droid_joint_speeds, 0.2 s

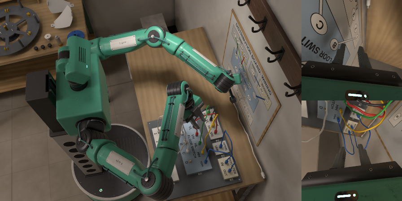R joints 125 45 -100 116 88 -103 -61, 547 -255 303, 38 -35 -86, 79 61 10, 32. L joints 112 -11 -122 50 90 -90 -44, 772 -7 212, 41 53 -74, -91 25 -33, 32. Torso joints 604. Base. Camera 351 -818 1542, 0 50 -87, 98 -16 -9

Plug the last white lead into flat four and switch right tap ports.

[0.24, -0.09, -0.31, 0.09, -0.15, -0.01, -0.16, 0.71, -0.35, -0.05, 0.07, -0.07, -0.42, -0.01, 0.07, 0.71, 0.002, 0.000, 0.000, 0.00]
